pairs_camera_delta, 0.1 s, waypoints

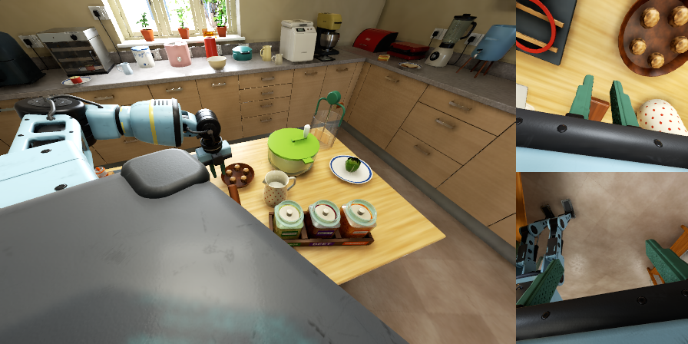R 503 337 49, -15 80 58, 74 48 -46, 110. L -151 3 664, 0 70 71, 87 -35 34, 24. Base. Head 42 46. Camera 620, 0 -69 -72

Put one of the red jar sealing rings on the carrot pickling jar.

R: position x=+0 y=+0 z=-1 rotation rx=+0.7 ry=+0.4 rz=-0.4 | L: position x=-51 y=-4 z=+22 rotation rx=+0.0 ry=-2.1 rz=-2.3 | head pan=-1.0 tilt=+0.0
